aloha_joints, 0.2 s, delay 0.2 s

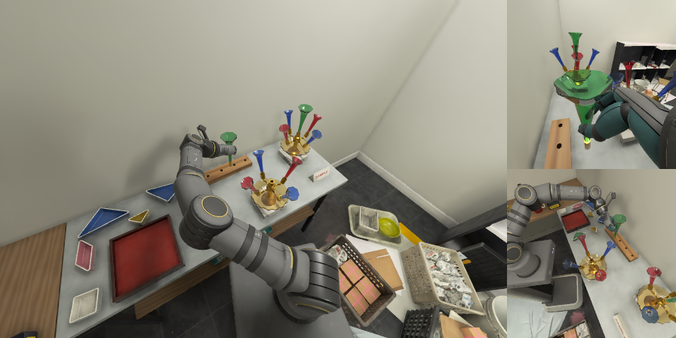R joints -64 63 -64 71 5 63 142, 611 149 223, 62 -13 -77, -25 -97 -4, 6, tips 13 25 104, 14 51 105, 5 37 53. Torso joints 579. Camera 36 183 768, 63 -16 -76, -21 -98 3
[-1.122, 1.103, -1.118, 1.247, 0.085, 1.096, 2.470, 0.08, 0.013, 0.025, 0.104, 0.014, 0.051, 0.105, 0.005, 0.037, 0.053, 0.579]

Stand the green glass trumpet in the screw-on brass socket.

[-1.333, 0.947, -1.296, 1.565, 0.009, 1.202, 2.564, 0.00, 0.014, 0.035, 0.102, 0.015, 0.042, 0.102, 0.005, 0.037, 0.053, 0.579]
